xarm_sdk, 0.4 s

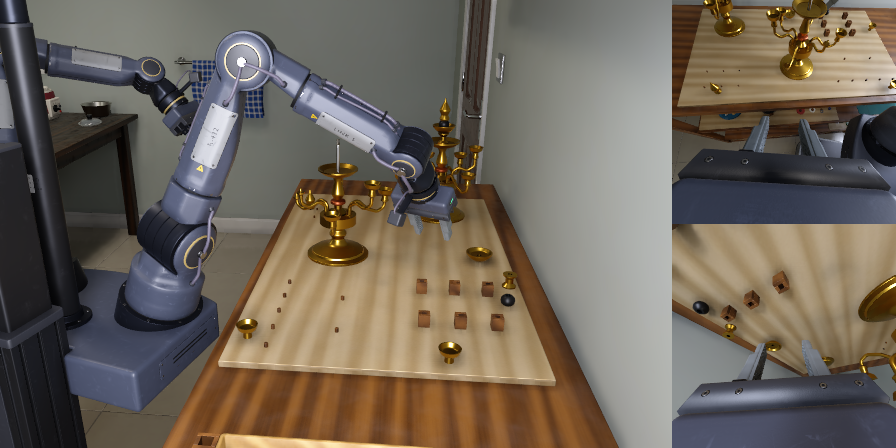R 322 -616 135, 55 -11 -83, 19 98 0, 51. L 418 -67 229, 7 -68 -73, -99 -11 0, 42. Base. Camera -794 -830 581, 87 33 -36, 35 -94 0
right.set_servo_cartesian([322.4, -616.2, 134.9, 179.9, 34.0, 168.8])
right.set_gripper_position(390)
left.set_servo_cartesian([417.9, -67.0, 229.3, -179.8, -43.1, -84.1])
left.set_gripper_position(327)
base.move(0.0, 0.0, 0.0)

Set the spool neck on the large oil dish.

right.set_servo_cartesian([339.4, -708.1, 92.2, 180.4, 40.4, 156.1])
left.set_servo_cartesian([417.6, -67.4, 229.4, -179.8, -43.0, -84.1])
